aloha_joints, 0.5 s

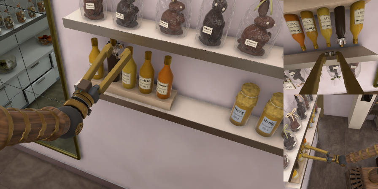R joints 2 6 127 10 -57 -7, 880 -77 249, 96 -18 22, 19 98 1, 51. Camera 151 -324 701, 75 15 -64, 23 -97 4
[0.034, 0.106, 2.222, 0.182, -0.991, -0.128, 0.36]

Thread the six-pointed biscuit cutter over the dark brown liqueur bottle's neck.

[-0.067, 0.129, 2.183, 0.257, -0.986, -0.195, 0.32]
